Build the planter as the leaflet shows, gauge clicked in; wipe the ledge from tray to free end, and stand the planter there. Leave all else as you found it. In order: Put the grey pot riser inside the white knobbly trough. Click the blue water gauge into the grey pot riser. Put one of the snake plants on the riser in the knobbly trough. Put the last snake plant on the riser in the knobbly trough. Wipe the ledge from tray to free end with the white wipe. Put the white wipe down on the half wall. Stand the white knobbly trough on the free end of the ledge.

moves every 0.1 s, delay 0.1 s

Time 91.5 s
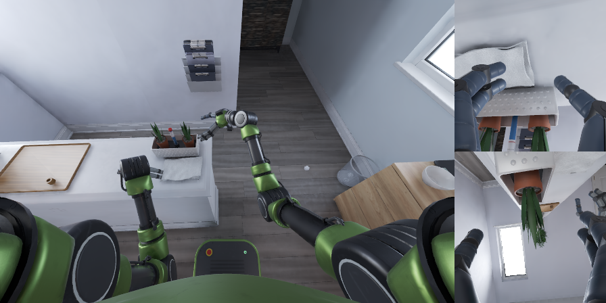C557 R471649384412547495504496400121t500430645i512568647m488568647e544645289 L414669333507594532402500521060t500539645i512462647m488462647e448658237 E500556

hold
hold
hold
hold
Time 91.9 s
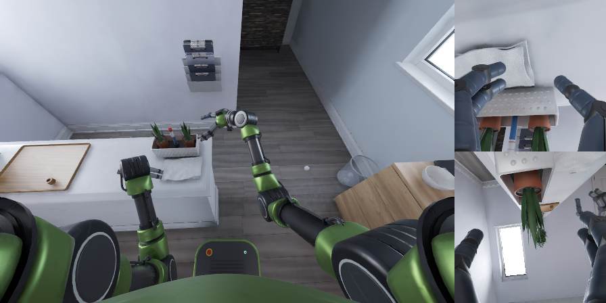C557 R471649384412547495504496400121t500430645i512568647m488568647e544645289 L414669333507594532402500521060t500539645i512462647m488462647e448658237 E500556

done
